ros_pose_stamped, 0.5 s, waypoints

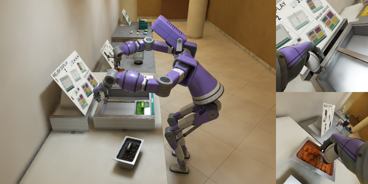R 665 -114 85, 1 0 -100, 39 -92 0, 12, tips 15 33 124, 24 59 126, 6 60 125, -10 40 65. L 536 506 141, -1 0 -100, -96 27 1, 29, tips 15 -25 124, 24 -69 125, 6 -68 126, -10 -40 66. Base. Camera 46 1495 817, 22 -84 -49, -97 -25 0
right_pose: {position: {x: 0.6652, y: -0.1140, z: 0.0849}, orientation: {x: -0.980, y: -0.198, z: -0.003, w: 0.001}}
right_gripper: {position: 0.0118}
right_thumb: {thumb_x: 0.0152, thumb_y: 0.0326, thumb_z: 0.1240}
right_index: {index_x: 0.0237, index_y: 0.0594, index_z: 0.1256}
right_middle: {middle_x: 0.0063, middle_y: 0.0595, middle_z: 0.1255}
right_ring: {ring_x: -0.0102, ring_y: 0.0399, ring_z: 0.0648}
left_pose: {position: {x: 0.5360, y: 0.5057, z: 0.1410}, orientation: {x: 0.603, y: -0.798, z: -0.003, w: 0.002}}
left_gripper: {position: 0.0287}
left_thumb: {thumb_x: 0.0150, thumb_y: -0.0248, thumb_z: 0.1243}
left_index: {index_x: 0.0239, index_y: -0.0687, index_z: 0.1255}
left_middle: {middle_x: 0.0057, middle_y: -0.0684, middle_z: 0.1256}
left_ring: {ring_x: -0.0099, ring_y: -0.0404, ring_z: 0.0661}
base: {forward: 0.0000, left: 0.0000, turn_left: 0.000}

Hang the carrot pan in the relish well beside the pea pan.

right_pose: {position: {x: 0.6640, y: -0.1118, z: 0.1289}, orientation: {x: -0.969, y: -0.246, z: -0.002, w: 0.002}}
right_gripper: {position: 0.0000}
right_thumb: {thumb_x: 0.0171, thumb_y: 0.0520, thumb_z: 0.1172}
right_index: {index_x: 0.0221, index_y: 0.0483, index_z: 0.1214}
right_middle: {middle_x: 0.0061, middle_y: 0.0484, middle_z: 0.1206}
right_ring: {ring_x: -0.0102, ring_y: 0.0400, ring_z: 0.0589}
left_pose: {position: {x: 0.5360, y: 0.5079, z: 0.1430}, orientation: {x: 0.606, y: -0.795, z: 0.001, w: -0.001}}
left_gripper: {position: 0.0286}
left_thumb: {thumb_x: 0.0152, thumb_y: -0.0247, thumb_z: 0.1243}
left_ring: {ring_x: -0.0098, ring_y: -0.0399, ring_z: 0.0655}
base: {forward: 0.0000, left: 0.0001, turn_left: 0.000}
